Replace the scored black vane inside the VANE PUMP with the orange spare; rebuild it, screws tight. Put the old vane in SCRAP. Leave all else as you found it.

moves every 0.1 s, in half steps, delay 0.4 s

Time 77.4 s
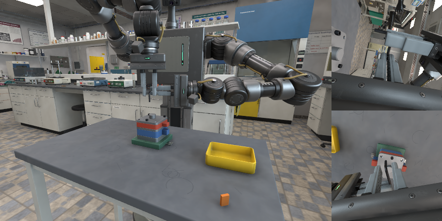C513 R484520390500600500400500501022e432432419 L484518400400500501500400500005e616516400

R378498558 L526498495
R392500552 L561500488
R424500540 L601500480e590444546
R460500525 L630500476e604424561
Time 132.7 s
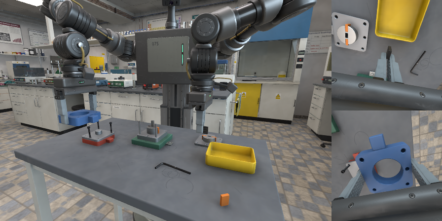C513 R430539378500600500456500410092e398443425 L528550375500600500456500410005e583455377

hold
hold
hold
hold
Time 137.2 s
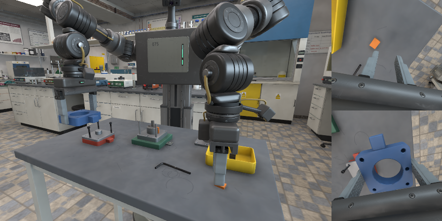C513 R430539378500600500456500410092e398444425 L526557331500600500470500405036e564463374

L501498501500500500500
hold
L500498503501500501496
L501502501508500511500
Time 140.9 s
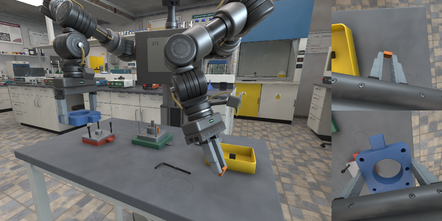C513 R430539378500600500456500410092e398443425 L530559338537585464430500429016e553461375

L501522501
L500514503
hold
L501500501500500500516
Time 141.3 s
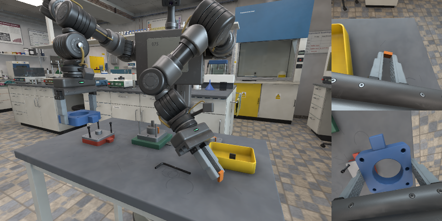C513 R430539378500600500456500410092e398444425 L529563338551568447428500430016e531469381

hold
hold
hold
L500492503
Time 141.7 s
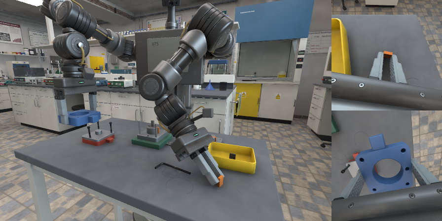C513 R430539378500600500456500410092e398444425 L529566338551568447428500430016e530472381

L500478503
L500464503503500503500
L500454503508500509500
L500456506522500520500
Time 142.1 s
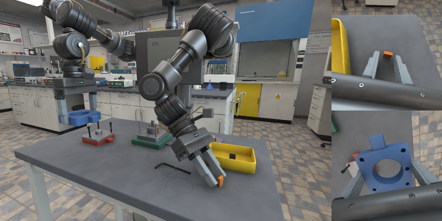C513 R430539378500600500456500410092e398444425 L529566338551568447428500430032e530472381

L496464510539500537500
L493468513554500553500
L488468517564500563500
L487468515560500559500e627476493
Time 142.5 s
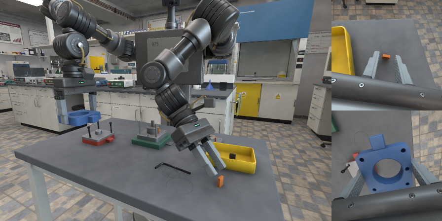C513 R430539378500600500456500410092e398444425 L529560338549571449428500430032e533465380

L489474511545500546500
L491484508525502526500
L496492504511500511500
hold
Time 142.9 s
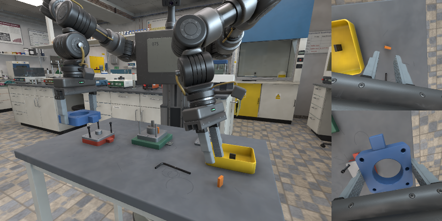C513 R430539378500600500456500410092e398444425 L527552341516597484428500430032e559454376

hold
hold
hold
hold
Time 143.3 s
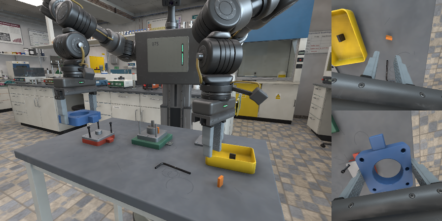C513 R430539378500600500456500410092e398444425 L525549342500600500428500430032e570453376

L501500504
hold
hold
hold
L501502499500488500494
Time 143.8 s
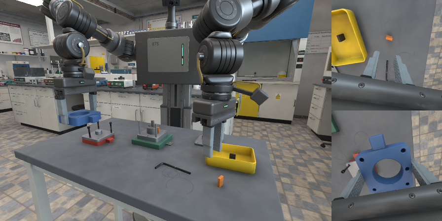C513 R430539378500600500456500410092e398444425 L526549342500600500428500430032e570453376

L501506496500472500500
L503510494500446500500
L504516490500424500500
L506518486500410500500
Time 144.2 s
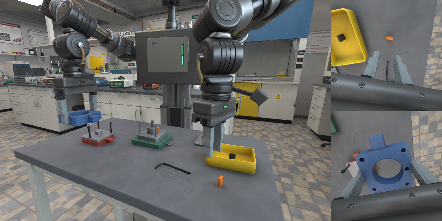C513 R430539378500600500456500410092e398444425 L526550342500600500429500430032e571453376

L506520486500404500500
L504520485500402500500
L504520485500402500500e494528497
L504520487500404500500
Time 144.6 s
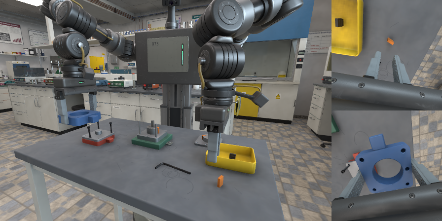C513 R430539378500600500456500410092e398444425 L526553340500600500464500407026e571457375

L504518487500412500500
L503512492500434500500
L503508494499456501500
L501502499497480500500
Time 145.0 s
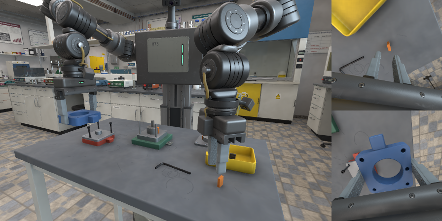C513 R430539378500600500456500410092e398444425 L527556337500600500524500403026e570465374

hold
L500498503500500500500
hold
hold
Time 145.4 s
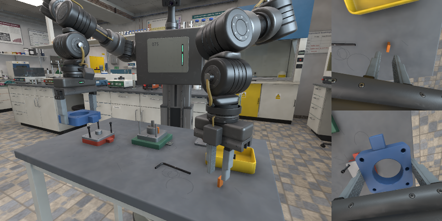C513 R430539378500600500456500410092e398444425 L527559334500600500568500426026e570469374

L501514501500500500492
L500530500500498500500
L500540500
L500536500
L501522501
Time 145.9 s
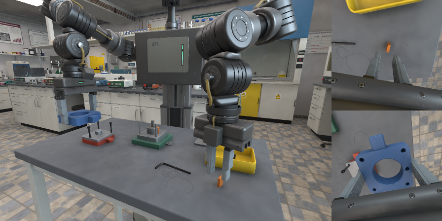C513 R430539378500600500456500410092e398444425 L527560334500600500570500428026e570470374

L501506501
hold
L500498503500500500482
hold
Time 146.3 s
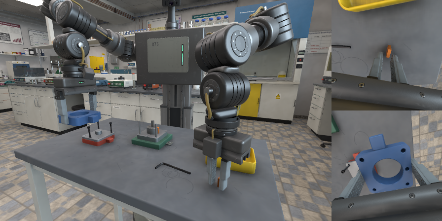C513 R430539378500600500456500410092e398444425 L527567334500600500570500429018e568475374

hold
hold
hold
hold
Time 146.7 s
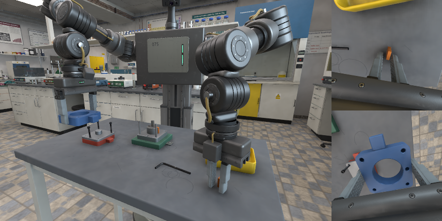C513 R430539378500600500456500410092e398444425 L527568334500600500570500429018e568475374

hold
hold
hold
hold
hold
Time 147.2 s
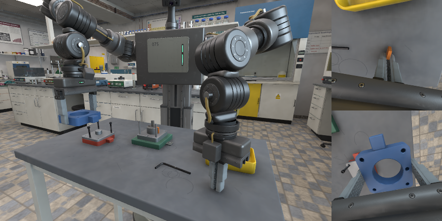C513 R430539378500600500456500410092e398444425 L527568334500600500570500429005e568475374

hold
L500478503
L499458504
L488444520499508501500e508454500
L475446541500518500500e507444502
L454450570500532500500e497448503
L438458597501544499500e487460504
L428454606500550500500e473444507
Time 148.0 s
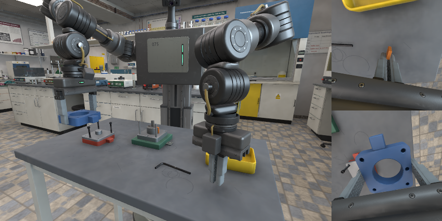C513 R430539378500600500456500410092e398444425 L527563334500600500570500429005e568473374

L426458614500552500500e459442509
L426458614500552500500e449450511
L425462615503554500500e439462512
L423470614503554500500
